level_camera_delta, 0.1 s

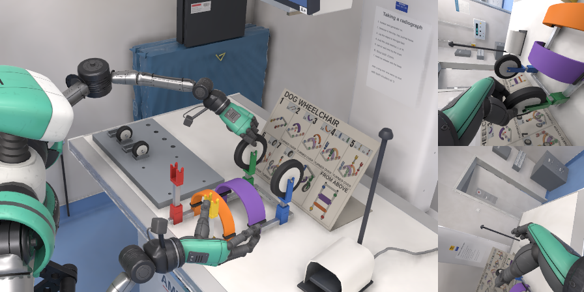R 63 721 896, 42 -11 90, 89 21 -40, 96, tips 15 -12 123, 21 106 124, 4 106 125, -13 107 122, -28 104 102. L 143 869 1452, 53 78 34, -56 2 83, 4, tips 14 -34 124, 15 -62 125, 6 -45 63, -10 -43 56, -22 -42 51. Base. Camera 1066, 3 52 85, 100 -5 0

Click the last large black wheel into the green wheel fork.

R501501500500500500500 L497518502501498501496t506463481i508537479m500500499r500500500l500500500 B500500500
